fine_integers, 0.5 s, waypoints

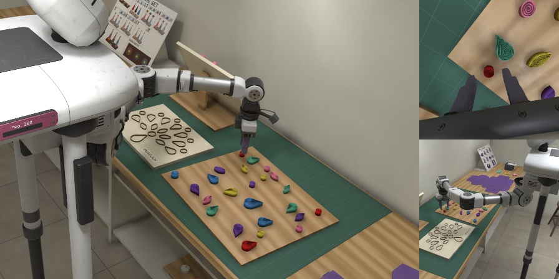R 823 10 853, 0 0 -100, -64 -77 0, 43. Base. Camera -296 -977 1843, 58 60 -55, 77 -63 11
82266,1001,85259,29542,-10635,39,4295,0,0,0

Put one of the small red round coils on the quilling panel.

82267,1165,83629,29555,-10643,-30,3295,-18,24,1
